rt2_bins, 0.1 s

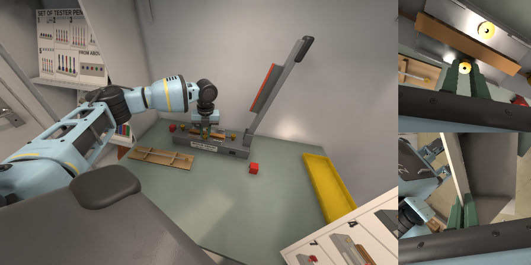R 353 -311 281, -41 28 -87, 72 -49 -50, 3. L 567 310 88, 1 -1 -100, 55 -83 1, 19. Base. Head 37 39. Camera 173 51 484, 62 46 -63, 60 -80 0

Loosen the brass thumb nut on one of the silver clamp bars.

0 128 128 128 128 128 128 254 128 128 128 128 129 169 255 128 128 128 128 128
